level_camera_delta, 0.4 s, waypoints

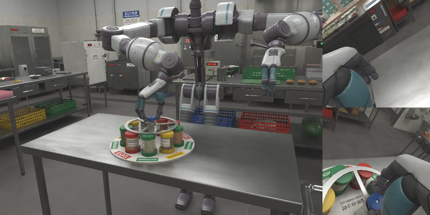R -54 314 1040, 0 100 -1, -95 -1 -30, 34, tips 20 29 152, 30 85 155, 5 81 154. L 429 197 1000, 0 100 0, 38 0 92, 75, tips 21 -11 153, 30 -105 155, 6 -106 155. Base. Camera 445, -1 25 97, 100 3 0

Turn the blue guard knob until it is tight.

R500500500501434500518t502493501i500508500m500513501 L500499500500500501501t500500500i500500500m500500500 B500500500
